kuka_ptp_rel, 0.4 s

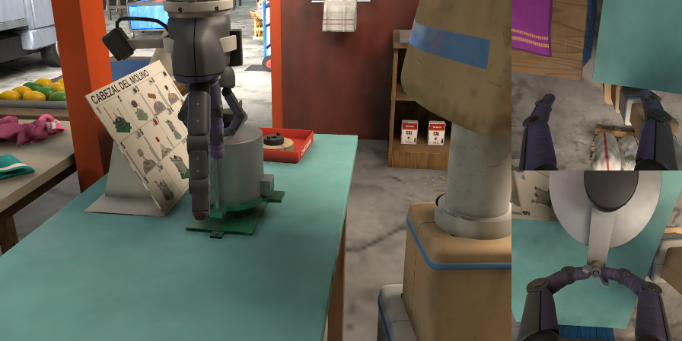R joints 100 11 -116 77 -69 15 -18, 445 -169 202, -1 0 -100, -99 11 1, 14, tips 0 -16 130, 0 15 131. L joints 122 44 -115 101 -83 21 -126, 392 340 328, 0 0 -100, 0 -100 0, 126, tips 0 75 146, 0 -74 147. Torso joints 602. Base. Camera 327 846 522, 4 -93 -36, -100 -3 -3

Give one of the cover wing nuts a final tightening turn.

R: PTP_REL {A1 4.86, A2 0.61, A3 0.50, A4 2.35, A5 -2.05, A6 3.42, A7 -6.94}
R: GRIP(31.9)
R: SET_thumb({thumb_x 0.0, thumb_y -7.4, thumb_z 0.2})
R: SET_index({index_x 0.0, index_y 9.6, index_z -0.7})
L: PTP_REL {A1 0.02, A2 0.06, A3 0.01, A4 0.09, A5 -0.01, A6 -0.02, A7 0.03}
